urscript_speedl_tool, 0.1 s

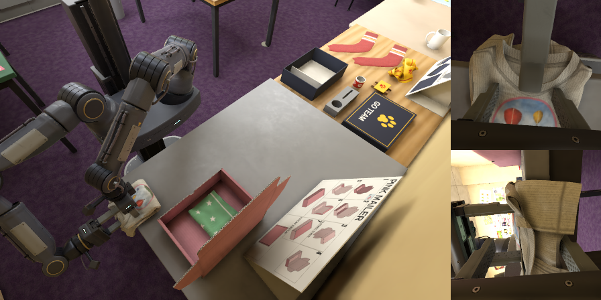R -349 826 269, 73 3 68, -2 100 -2, 82. L -321 810 294, 1 100 0, -68 0 73, 70. Base. Camera 832, 1 83 55, 100 -2 0

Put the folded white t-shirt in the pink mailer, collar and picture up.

speedl(in_tool([0.000, 0.000, 0.000, 0.00, 0.00, 0.00]), a=5) # right
rq_move(65) # right
speedl(in_tool([0.000, 0.000, 0.000, 0.00, 0.00, 0.00]), a=5) # left
rq_move(93) # left
set_base([0.000, 0.000, 0.00])
